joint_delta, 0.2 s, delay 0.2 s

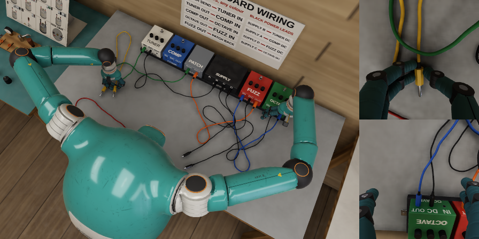R joints 80 72 -65 75 92 -87 -77, 544 -404 933, 0 0 -100, -13 99 0, 126, tips 0 -75 145, 12 74 147, -12 74 147. L joints 50 85 -53 122 -101 76 -20, 361 340 838, 0 1 -100, 34 -94 -1, 10, tips 0 15 146, 12 -12 147, -12 -13 147. Torso joints 468. Base. Camera -135 -241 2087, 37 17 -91, 49 -87 4

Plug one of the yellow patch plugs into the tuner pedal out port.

R501500500500500500500500t500500501i500501500m500500500 L500499498499498502500490t500484493i500510495m500512495 B500500500
